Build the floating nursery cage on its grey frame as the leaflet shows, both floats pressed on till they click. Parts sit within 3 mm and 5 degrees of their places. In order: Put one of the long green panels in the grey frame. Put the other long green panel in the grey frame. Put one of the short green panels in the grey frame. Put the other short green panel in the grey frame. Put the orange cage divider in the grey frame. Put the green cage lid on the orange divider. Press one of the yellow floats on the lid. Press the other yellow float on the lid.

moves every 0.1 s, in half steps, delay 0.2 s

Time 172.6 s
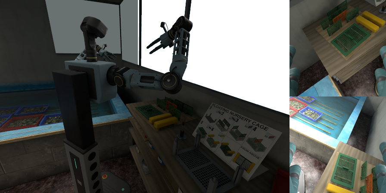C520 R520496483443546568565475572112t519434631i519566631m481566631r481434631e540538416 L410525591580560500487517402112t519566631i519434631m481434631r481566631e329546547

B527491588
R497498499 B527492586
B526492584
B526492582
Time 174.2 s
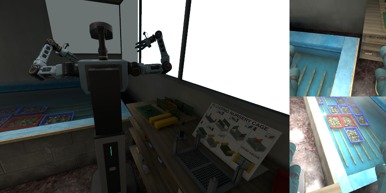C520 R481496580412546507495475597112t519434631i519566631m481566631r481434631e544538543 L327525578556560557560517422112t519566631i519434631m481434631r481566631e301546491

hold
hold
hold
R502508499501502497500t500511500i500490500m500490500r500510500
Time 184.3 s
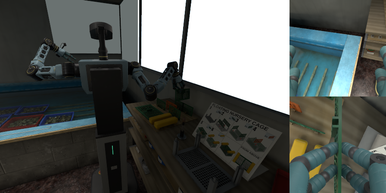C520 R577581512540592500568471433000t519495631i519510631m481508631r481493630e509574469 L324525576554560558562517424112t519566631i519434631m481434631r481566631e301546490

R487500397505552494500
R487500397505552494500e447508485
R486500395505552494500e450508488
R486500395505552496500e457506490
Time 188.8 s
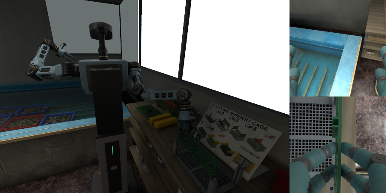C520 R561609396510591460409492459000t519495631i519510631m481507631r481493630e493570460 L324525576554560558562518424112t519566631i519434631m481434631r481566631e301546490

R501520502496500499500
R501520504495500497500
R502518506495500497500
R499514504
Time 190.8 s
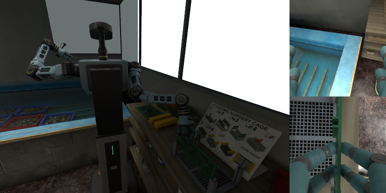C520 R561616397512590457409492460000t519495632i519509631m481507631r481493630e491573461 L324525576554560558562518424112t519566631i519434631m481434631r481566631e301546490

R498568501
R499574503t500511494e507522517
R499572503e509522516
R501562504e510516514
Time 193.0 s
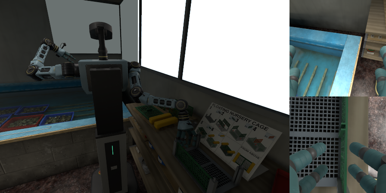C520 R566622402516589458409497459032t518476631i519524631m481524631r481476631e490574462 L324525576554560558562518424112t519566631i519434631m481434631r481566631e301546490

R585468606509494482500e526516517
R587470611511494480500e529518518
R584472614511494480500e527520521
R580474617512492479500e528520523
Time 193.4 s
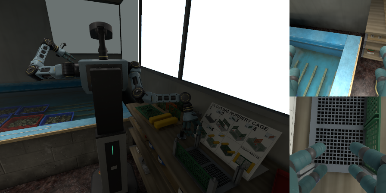C520 R580616418525589462411507456032t518476631i519524631m481524631r481476631e494576464 L324525576554560558562518424112t519566631i519434631m481434631r481566631e301545490

R577476621512492479500e529520525
R572478624515492481500e530520528
R569480627517492480500e530522530
R565480629517492482500e531522532
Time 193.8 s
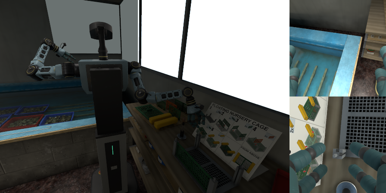C520 R592612438537588469414520453032t518476631i519524631m481524631r481476631e499580468 L324525576554560558562517424112t519566631i519434631m481434631r481566631e301546490

R561484630517492482500e532522534
R555486631516492485500e533522538
R552488635517492486500e530512530
R545492637517494488500e530504522
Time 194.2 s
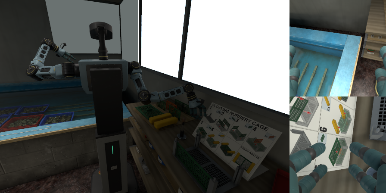C520 R603609459547586479419533452032t518476631i519524631m481524631r481476631e504583474 L324525576554560558562518424112t519566631i519434631m481434631r481566631e301546490

R541494638518494490500e530504524
R534498638517494495500e533510534
R531498641516494497500e537504532
R524502643515494500500e540498527
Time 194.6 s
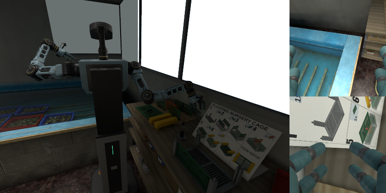C520 R610608482552585489422542453032t518476631i519524631m481524631r481476631e509584478 L324525576554560558562517424112t519566631i519434631m481434631r481566631e301546490

R519506643513494502500e539498532
R513508643512494505500e544492533
R508512642511496507500e547488536
R503516644507496510500
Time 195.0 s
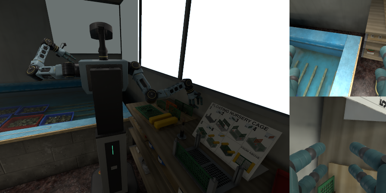C520 R613608505552585496423545454032t518476631i519524631m481524631r481476631e516584484 L324525576554560558562517424112t519566631i519434631m481434631r481566631e301546490

R496520644504498513500e554482546
R492522643500498515500e558478551
R487524642499498517500e558474559
R482526639495500518500e562466566
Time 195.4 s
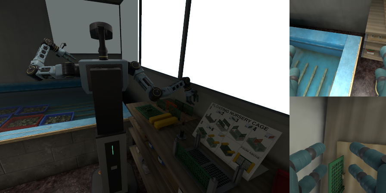C520 R613611529546589499421541454032t518476631i519524631m481524631r481476631e525581491 L324525576554560558562517424112t519566631i519434631m481434631r481566631e301546490

R476528639492500521500e561466582
R474532640488502523500e560458592
R469532637487502525500e558452608
R466532634482502524500
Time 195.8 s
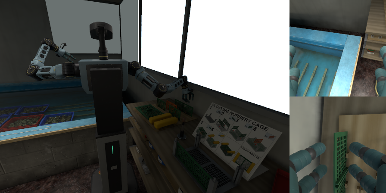C520 R610616552536593495417529453032t518476631i519524631m481524631r481476631e535576503 L324525576554560558562517424112t519566631i519434631m481434631r481566631e301546490

R464532628480502525500
R467526611481502520500
R472520592484502517500
R480512565489502512500
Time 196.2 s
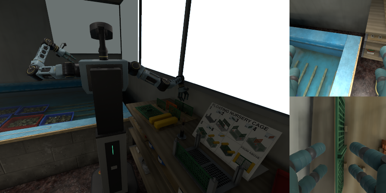C520 R604623574523596484413512451032t518476631i519524631m481524631r481476631e542568524 L324525576554560558562517424112t519566631i519434631m481434631r481566631e301546490

R487504540492502509500
R493500519
hold
hold
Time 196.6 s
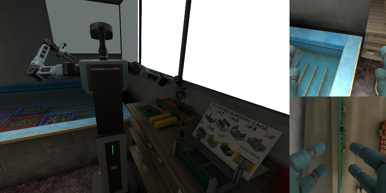C520 R601624583517596478412504452032t518476631i519524631m481524631r481476631e541563538 L324525576554560558562517424112t519566631i519434631m481434631r481566631e301546490

hold
hold
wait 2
R496498495
hold
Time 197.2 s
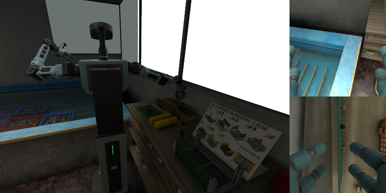C520 R601624583517596478412504452032t518476631i519524631m481524631r481476631e541562538 L324525576554560558562517424112t519566631i519434631m481434631r481566631e301546490

R496498495
hold
hold
R499512496t500502500i500497500m500498500r500502500
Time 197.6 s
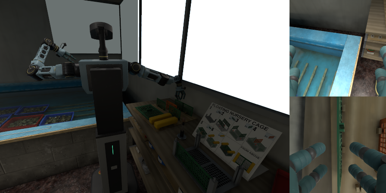C520 R601624583517596478412504452032t518476631i519524631m481524631r481476631e541563538 L324525576554560558562517424112t519566631i519434631m481434631r481566631e301546490

R501526496t500504500i500495500m500495500r500505500
R503542495i500495500
R501546496t500504500i500495500m500495500r500505500
R501546496t500504500i500495500m500495500r500505500
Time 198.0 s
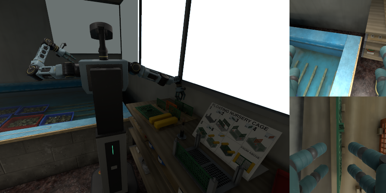C520 R601628582517596478412504452025t518479631i519520631m481521631r481480631e541564539 L324525576554560558562517424112t519566631i519434631m481434631r481566631e301546490

R499538496t500504500i500495500m500495500r500505500
R499524498t500504500i500495500m500495500r500505500
Rt500504500i500495500m500495500r500505500
R499502498t500504500i500495500m500495500r500505500
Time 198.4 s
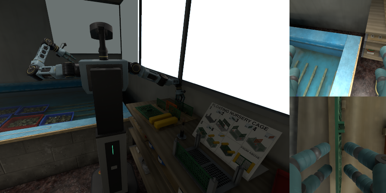C520 R601635582517596478412504452015t518483631i519515631m481515631r481485631e539565541 L324525576554560558562517424112t519566631i519434631m481434631r481566631e301546490

Rt500504500i500495500m500495500r500505500
Rt500504500i500495500m500495500r500505500
Rt500504500i500495500m500495500r500505500
Rt500504500i500495500m500495500r500505500
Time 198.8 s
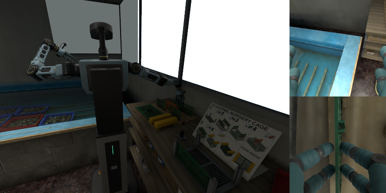C520 R601635582517596478412504452005t518488631i519509631m481510631r481490631e539565542 L324525576554560558562517424112t519566631i519434631m481434631r481566631e301546490

Rt500504501i500499500m500501500r500500499
R499496498t500503499i500494497m500494497r500506497
R499492498t500506497i500487494m500487494r500513494
R499482498t500509495i500482491m500482491r500517492
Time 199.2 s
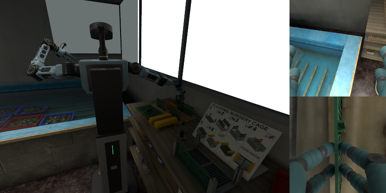C520 R601635582517596478412504452001t518491632i519508632m481509632r481491631e539565542 L324525576554560558562517424112t519566631i519434631m481434631r481566631e301546490

R499468498t500509495
R499446496m500484492
R499428496e513486475
R499410496m500485492e513484475
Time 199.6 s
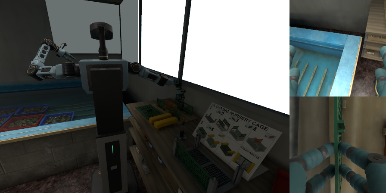C520 R601631582517596478412504452000t518491630i519506631m481507631r481492631e540564540 L324525576554560558562517424112t519566631i519434631m481434631r481566631e301546490

R499400496i500485492
R499392496
R497392497
R497400497
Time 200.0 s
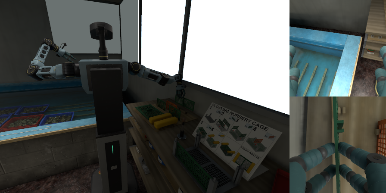C520 R601616582517596479412505452000t518491630i519506631m481507631r481493631e543561536 L324525576554560558562517424112t519566631i519434631m481434631r481566631e301546490

R497414497e511466496
R499436496
R499456498
hold
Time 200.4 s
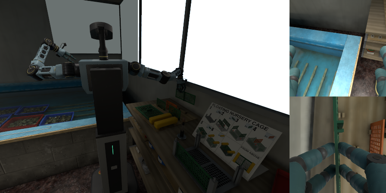C520 R601601582517596478412505452000t518491630i519506631m481507631r481493631e544556534 L324525576554560558562517424112t519566631i519434631m481434631r481566631e301546490

hold
hold
hold
R499496496 L499498496
R499486496e500488500 L499490496e501490502
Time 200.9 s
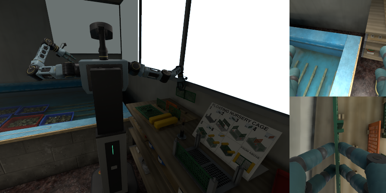C520 R601599582517596478412504452000t518491630i519506631m481507631r481493631e545555535 L324525576554560558562517424112t519566631i519434631m481434631r481566631e301546490

R499470496e500472500 L499472496e501474502
R497452497e500454500 L499454496e501456502
R497440497e500444500 L499442496e501444502
R499438496e500440500 L499440496e500440500
R499448496e501446502 L497450497e499448498
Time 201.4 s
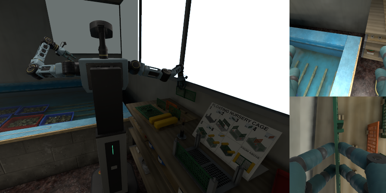C520 R601594582517596478412504452000t518491630i519506631m481507631r481493631e545549535 L325521576554560558562517424112t519566631i519434631m481434631r481566631e301540490

R499466498 L497468497e499464498
hold
hold
hold
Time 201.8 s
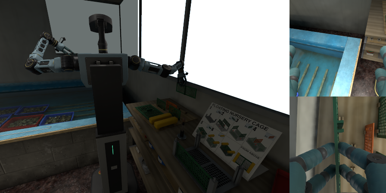C520 R601587582517596478412504452000t518491630i519506631m481507631r481493631e545542535 L324513576554560558562517424112t519566631i519434631m481434631r481566631e301533490

L499498496
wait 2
B500502498
B498509487
B496520469
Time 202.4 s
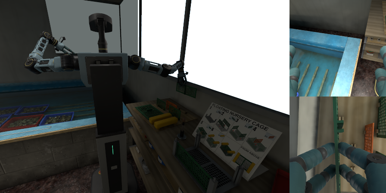C520 R601586582517596478412504452000t518491630i519506631m481507631r481493631e545542534 L324513576554560558562517424112t519566631i519434631m481434631r481566631e301533490

B494531450
B493539439
B492542435
B492540438
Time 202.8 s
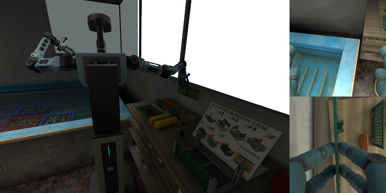C520 R603587560514596476408504461000t518491630i519506631m481507631r481493631e540543514 L327513582560561552554517418112t519566631i519434631m481434631r481566631e293533499

B494533447
B496523462
B498511480
B500501487
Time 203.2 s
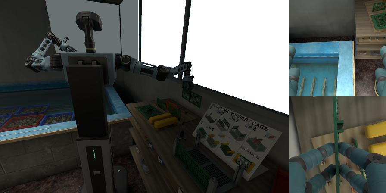C520 R597585522511596475403505477000t518491630i519506631m481507631r481493631e531542490 L329513589568560542540517410112t519566631i519434631m481434631r481566631e284533514

B502495478
B503491460
B503489444
B504488436
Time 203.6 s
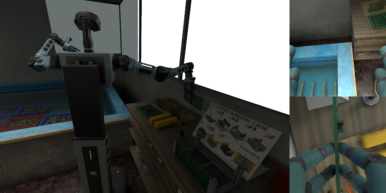C520 R600586512509596474402504483000t518491630i519506631m481507631r481493631e533542482 L337513595570560538534517408112t519566631i519434631m481434631r481566631e288533523

B504488436
B504489443
B503491455
B502495473
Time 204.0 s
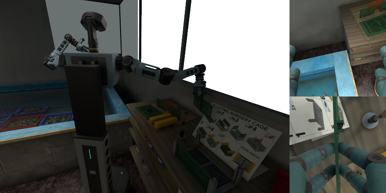C520 R610586478504596473400504500000t518491630i519506631m481507631r481493631e538542461 L365513607576560525518517403112t519566631i519434631m481434631r481566631e304533544

hold
hold
hold
hold
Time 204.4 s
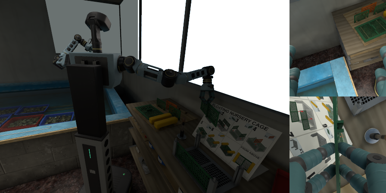C520 R612587465502596473400504507000t518491630i519506631m481507631r481493631e538543455 L376513610577560520511517402112t519566631i519434631m481434631r481566631e309533549

hold
hold
hold
hold
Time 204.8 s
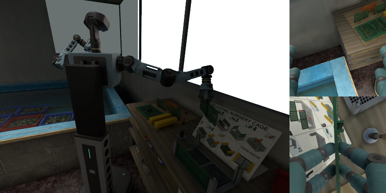C520 R611586466502596472400504507000t518491630i519506631m481507631r481493631e538542456 L375513610577560520511517402112t519566631i519434631m481434631r481566631e309533550

Rt500508496i500484491m500484492
hold
hold
hold
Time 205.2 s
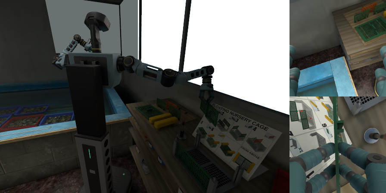C520 R611586465502596472400504507000t518491630i519506631m481507631r481493631e538542456 L375513610577560520511517402112t519566631i519434631m481434631r481566631e309533550

R498500492501498497500
R497500482501496496500
R493502463504492492500
R490504442503486491500e467524447
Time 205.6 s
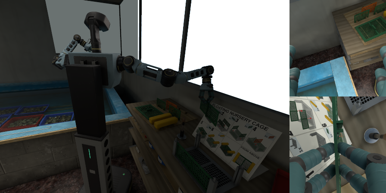C520 R611586465503596473400505507000t518491630i519506631m481507631r481493631e538543455 L376513610577560520511517402112t519566631i519434631m481434631r481566631e309533550

R487508418505480488500e453530431
R483512398504476486500
R480518383502474487500
R479526372500472492500
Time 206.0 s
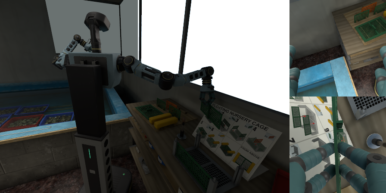C520 R611588456510596476401510499000t518491630i519506631m481507631r481493631e532548445 L375513610577560520511517402112t519566631i519434631m481434631r481566631e309533550

R476534369497472497500e449526449
R475540372495472504500e457518461
R475542378497474509500
R473544385496476514500
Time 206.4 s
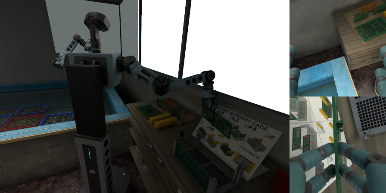C520 R608592436517596479402514483000t518491630i519506631m481507631r481493631e523552436 L375513610577560520511517402112t519566631i519434631m481434631r481566631e309533550

R476540401496478514500
R479534419497482511500
R484524442499488509500
R488516462500492506500
